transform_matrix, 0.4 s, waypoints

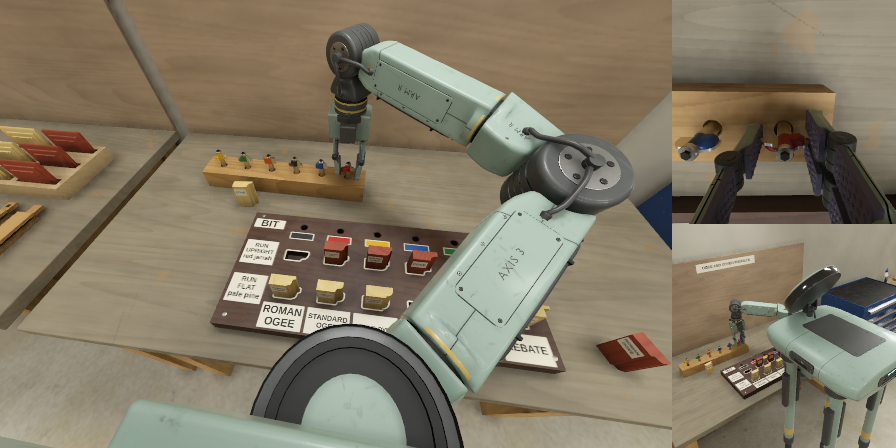R 718 55 79, 0 0 -100, 1 -100 0, 36. Base. Head 9 52. Camera 231 11 472, 61 9 -78, 15 -99 0
matrix: 1.000 0.010 0.005 0.718 0.010 -1.000 -0.003 0.055 0.005 0.003 -1.000 0.079; gripper: 0.036
base: 0.000 0.000 0.000
head: 0.150 0.900

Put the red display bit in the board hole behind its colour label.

matrix: 1.000 0.011 0.005 0.718 0.011 -1.000 -0.003 0.055 0.005 0.003 -1.000 0.079; gripper: 0.000
